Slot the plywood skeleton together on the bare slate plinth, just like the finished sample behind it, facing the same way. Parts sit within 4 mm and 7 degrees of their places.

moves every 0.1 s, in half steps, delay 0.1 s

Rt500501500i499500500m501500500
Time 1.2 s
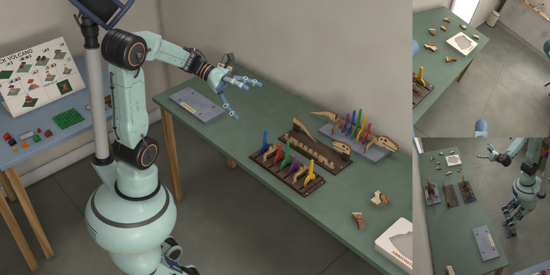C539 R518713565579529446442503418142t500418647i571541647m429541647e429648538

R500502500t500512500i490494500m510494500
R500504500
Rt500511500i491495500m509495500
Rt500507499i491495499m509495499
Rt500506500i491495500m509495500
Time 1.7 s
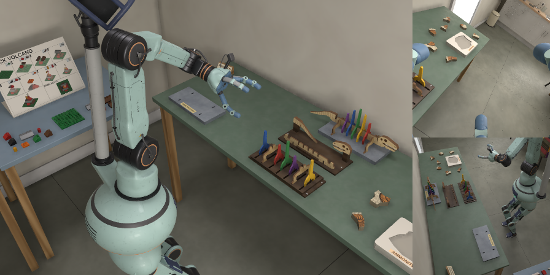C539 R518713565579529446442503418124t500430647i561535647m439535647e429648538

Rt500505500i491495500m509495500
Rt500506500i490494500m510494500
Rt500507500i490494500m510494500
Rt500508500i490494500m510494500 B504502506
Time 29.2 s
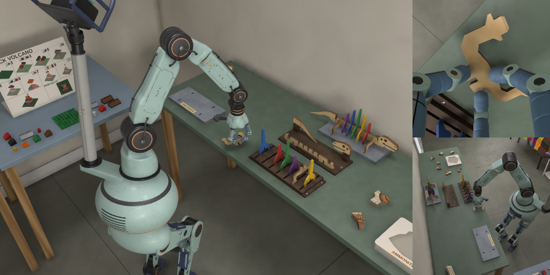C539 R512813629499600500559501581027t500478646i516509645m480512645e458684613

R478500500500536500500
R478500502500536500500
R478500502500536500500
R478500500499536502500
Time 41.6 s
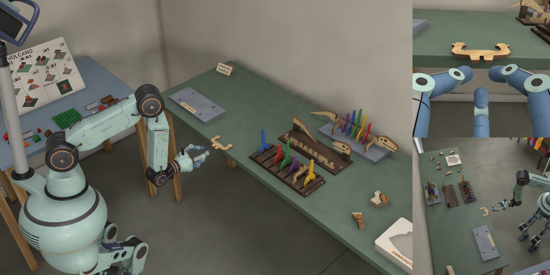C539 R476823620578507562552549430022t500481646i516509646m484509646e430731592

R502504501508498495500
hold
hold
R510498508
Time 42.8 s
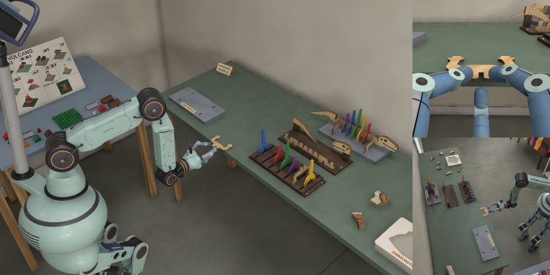C539 R484822626576500564555551434022t500481646i516509646m484509646e431736593

R515500512
R510500508
hold
hold
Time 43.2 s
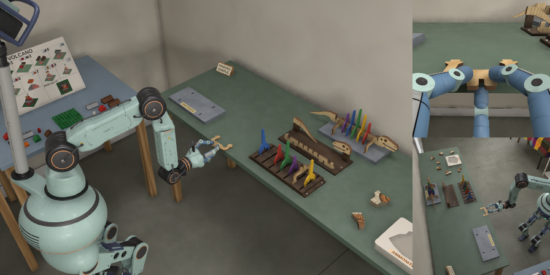C539 R487822629576500564555551434022t500481646i516509646m484509646e431736595

hold
Rt500504500i496498500m504498500
hold
Rt500504500i496498500m504497500
Rt500504500i496497500m504497500
Rt500504500i496498500m504497500
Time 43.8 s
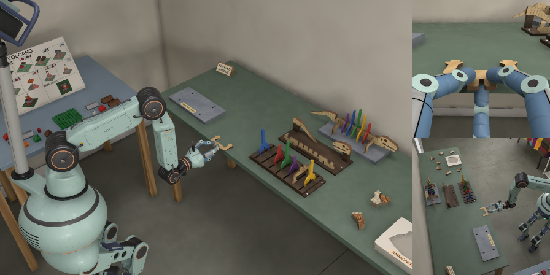C539 R487822629577500564555551434014t500484646i513507647m487508647e430736595

Rt500504500i496497500m505498500
Rt500505500i495498499m501500499
Rt500499500i495497499m500500499
Ri494498500
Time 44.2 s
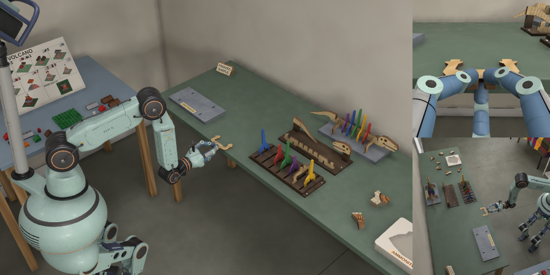C539 R487822628577500564555551434008t500488647i510505647m489507648e430736595

Ri495498500
Rt500504499i497499498m505497498
Rt500508497i493497495m510495495
Rt500511495i490495492m514493492
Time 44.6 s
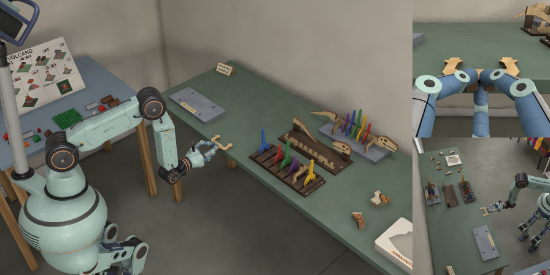C539 R487822628577500564555551434007t500487646i507502647m487507647e430736595

Rt500508496m513493493
R500498500497500501500t500507497i490496494
R500492500496500505500
R500486500491500512500i491497495
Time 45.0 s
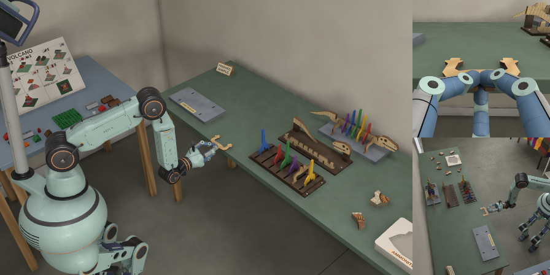C539 R487822629577501564555551434002t500491645i506502645m489506646e430735595

R502478501485500516500
R504472501481500521500
R503466503481500523500
R503462503480500525500
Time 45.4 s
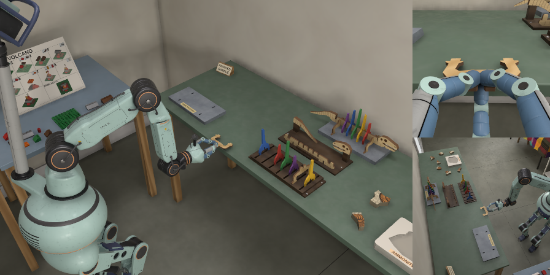C539 R487818629576516564549550429002t500491646i506502646m489506647e426723593

R505458504478500526500
R505458504478500524500
R505458504481500521500
R505470504488500515500
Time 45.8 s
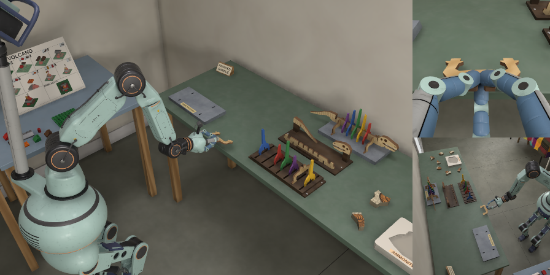C539 R488811629571538559541547422002t500491646i506502646m489506647e414705591

R504486501
hold
R500500500
hold
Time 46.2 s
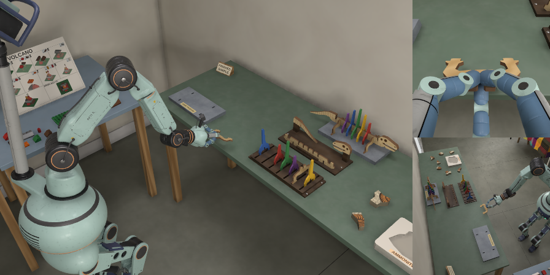C539 R489807630568546557538545419002t500491646i506502646m489506647e409699590

R500498500496500500500
R500494500490498498500
R499486502482496496500
R499482502472494494500
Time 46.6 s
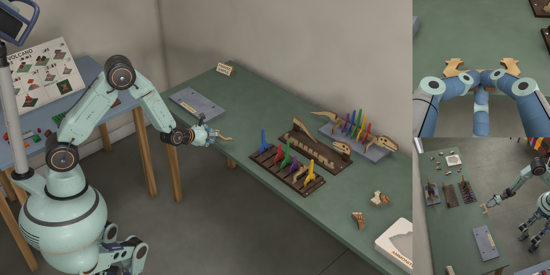C539 R489806630568548556539541417002t500491646i506502646m489506647e408698590

R499478502466494494500
R500476500466494494500
R499474502466492494500
R501474503465490496500
